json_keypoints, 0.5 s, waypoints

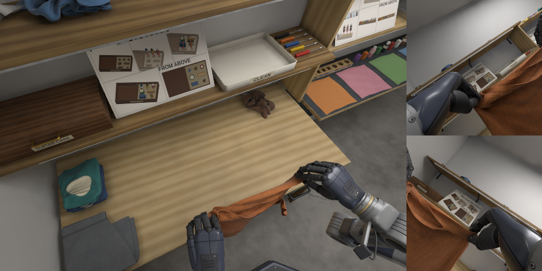R 445 -9 491, 72 25 -65, 61 21 76, 0, tips 16 37 125, 22 51 126, 8 51 127, -12 47 122, -28 48 109. L 448 271 492, 72 -27 -64, -60 23 -77, 0, tips 12 -43 123, 22 -48 125, 1 -50 127, -13 -47 121, -28 -49 109. Base. Camera 341 333 1063, 50 -22 -84, -42 -91 -1
{"right": {"points": [358.1, -38.8, 568.2, 438.5, -10.8, 483.1, 450.7, -6.6, 498.3], "thumb": [15.5, 36.7, 125.2], "index": [21.8, 50.6, 125.8], "middle": [8.0, 51.3, 126.9], "ring": [-12.2, 47.3, 121.9], "little": [-28.0, 48.5, 109.2]}, "left": {"points": [362.2, 304.0, 569.0, 442.1, 273.6, 484.2, 454.1, 269.0, 499.5], "thumb": [12.3, -43.0, 123.4], "index": [21.7, -47.7, 124.8], "middle": [1.3, -50.1, 126.9], "ring": [-12.8, -47.5, 121.2], "little": [-28.0, -48.9, 108.7]}, "base": [0.0, 0.0, 0.000]}

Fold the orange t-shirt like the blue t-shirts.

{"right": {"points": [358.0, -39.1, 568.1, 438.5, -11.0, 483.1, 450.7, -6.8, 498.4], "thumb": [20.2, 77.5, 103.5], "index": [18.1, 26.9, 113.8], "middle": [4.6, 37.9, 119.4], "little": [-28.0, 48.4, 109.2]}, "left": {"points": [362.2, 303.9, 569.0, 442.2, 273.7, 484.2, 454.2, 269.1, 499.6], "thumb": [20.3, -77.3, 103.5], "index": [18.0, -26.8, 113.8], "middle": [5.5, -36.9, 119.0], "ring": [-12.8, -47.3, 121.1]}, "base": [0.1, -0.1, 0.000]}
